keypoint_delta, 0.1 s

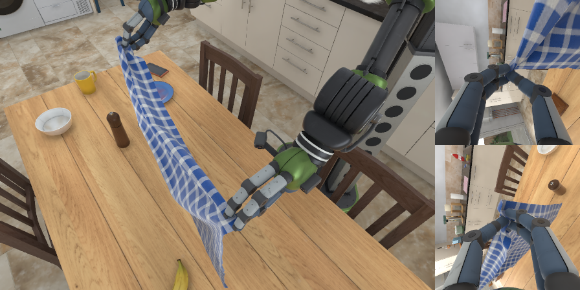R -247 397 695, -68 61 -40, 24 70 67, 0, tips 0 -6 145, 12 5 146, -12 5 146. L 32 384 178, -77 26 -58, 20 97 16, 0, tips 0 7 146, 12 -4 146, -12 -4 147. Camera 1640, 0 77 64, 100 0 0

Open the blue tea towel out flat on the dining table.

R501504501500500500500500500t500524486i500480489m500481490 L491496490500499500500499500t500474484i500517490m500522488
